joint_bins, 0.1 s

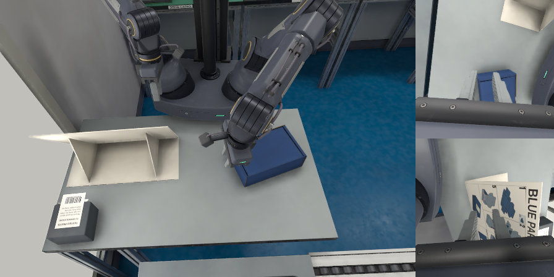R joints -41 -8 -4 125 -24 68 -50, 289 -135 287, 17 2 -98, 98 8 18, 26. L joints 0 35 22 78 -18 80 -47, 496 103 260, -13 -20 -97, -94 -28 18, 26. Torso joints 576. Base. Camera 889 111 891, -58 -9 -81, -10 99 -4

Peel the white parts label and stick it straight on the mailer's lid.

128 128 128 128 128 128 128 60 132 134 130 124 144 126 138 60 128 128 128 128
